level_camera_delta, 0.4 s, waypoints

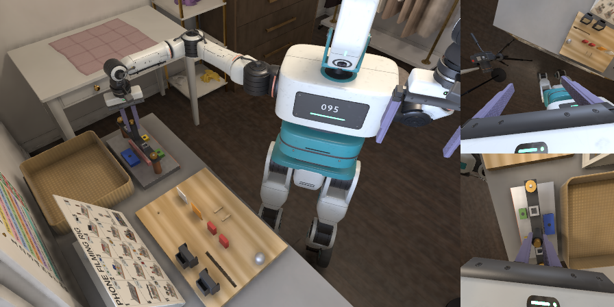R -390 873 927, 0 100 0, -91 0 -41, 25. L 398 516 490, 0 100 0, -95 0 32, 128. Base. Camera 1052, -1 75 67, 100 1 0

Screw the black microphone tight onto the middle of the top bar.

R500500499500604500494 L500500500
